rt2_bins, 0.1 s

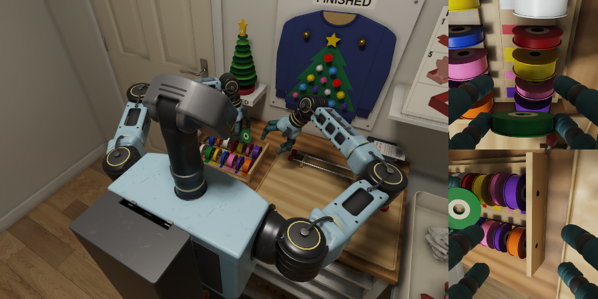R 526 -6 154, -1 52 -85, 2 -85 -52, 62, tips 19 -39 131, 19 39 131, -19 39 131, -19 -39 131. L 539 139 123, 0 -21 -98, 100 3 0, 47, tips 19 32 131, 19 -32 131, -19 -35 131, -19 35 131. Base. Camera -216 -259 802, 63 40 -66, 51 -86 -4

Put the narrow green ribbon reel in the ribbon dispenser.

0 125 114 129 113 128 128 112 128 128 128 128 128 128 128 128 128 128 128 128 128 145 128 136 128 128 145 128 128 128 128 128 128 128 128 128 128 128 128 128 128 128
